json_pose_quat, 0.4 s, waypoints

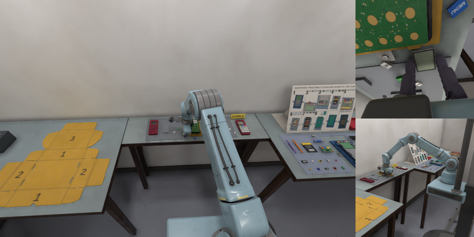R 673 106 816, 1 9 -100, -100 -5 -1, 31. Camera 23 181 1535, 73 -4 -68, -5 -100 0
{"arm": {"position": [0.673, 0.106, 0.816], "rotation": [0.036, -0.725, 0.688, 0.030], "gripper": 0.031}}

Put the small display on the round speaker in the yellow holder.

{"arm": {"position": [0.674, 0.104, 0.833], "gripper": 0.027}}
